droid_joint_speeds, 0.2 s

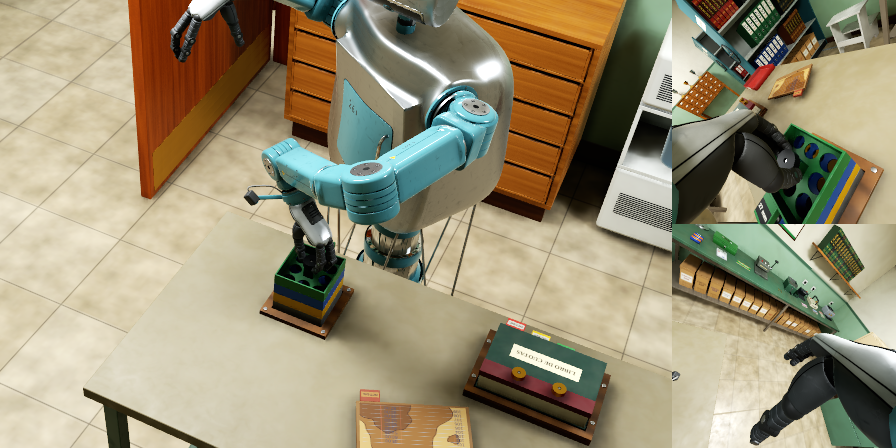R joints 122 14 -61 87 75 -115 66, 470 -52 517, 0 0 -100, 100 0 0, 96, tips 15 -12 123, 21 106 124, 4 106 125. L joints 104 24 -115 115 97 -103 -164, 361 190 125, 0 1 -100, 29 -96 -1, 25, tips 16 -26 124, 21 -66 125, 4 -66 126. Torso joints 311. Base. Camera 1111 1349 1530, -41 -60 -68, -86 50 9

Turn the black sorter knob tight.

[0.00, 0.01, 0.00, 0.01, 0.00, 0.00, 0.00, 0.00, 0.000, 0.000, 0.000, 0.000, 0.000, 0.000, 0.000, 0.000, 0.000, 0.04, -0.02, -0.06, 0.25, -0.33, -0.02, -0.33, 0.89, -0.003, 0.031, 0.005, 0.004, -0.015, 0.003, -0.002, -0.009, 0.001, 0.000, 0.000, 0.000, 0.00]
